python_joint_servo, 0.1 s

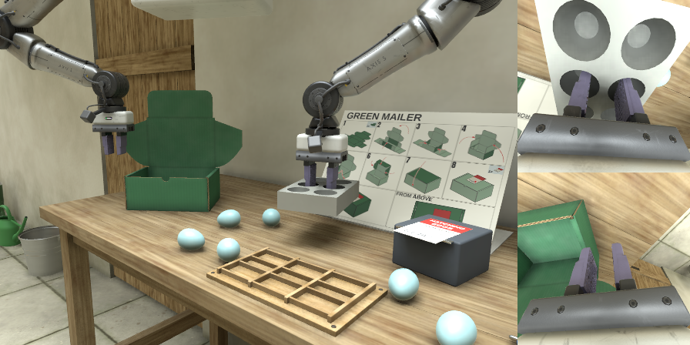R joints -7 66 -91 134 -9 -69 -94, -5 -271 160, 0 0 -100, 14 -99 0, 24. L joints 40 62 -122 125 14 -57 -97, 133 297 120, 0 0 -100, -25 -97 0, 34. Torso joints 602. Base. Camera 938 347 291, -96 -22 -18, -22 97 0
right.servo_j([-0.122, 1.151, -1.590, 2.345, -0.151, -1.197, -1.646])
right.gripper.move(0.024)
left.servo_j([0.705, 1.076, -2.126, 2.173, 0.238, -0.992, -1.699])
left.gripper.move(0.034)
torso.move(0.602)
base.move(0.000, 0.000, 0.000)

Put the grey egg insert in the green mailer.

left.servo_j([0.537, 1.049, -2.029, 2.248, 0.144, -1.126, -1.339])
left.gripper.move(0.030)
